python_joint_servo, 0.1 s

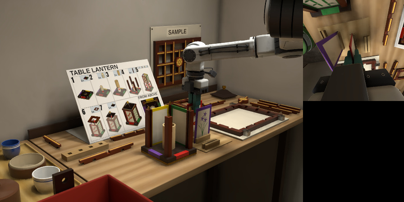R joints 110 76 -100 94 75 -81 -63, 535 -520 115, 0 0 -100, 77 -64 0, 10. Torso joints 520. Base. Camera 529 757 511, 13 -95 -28, -99 -14 0
arm.servo_j([1.917, 1.318, -1.754, 1.643, 1.304, -1.416, -1.103])
arm.gripper.move(0.010)
torso.move(0.520)
base.move(0.000, 0.000, 0.000)

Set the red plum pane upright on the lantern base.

arm.servo_j([1.919, 1.319, -1.753, 1.648, 1.303, -1.417, -1.101])
arm.gripper.move(0.000)
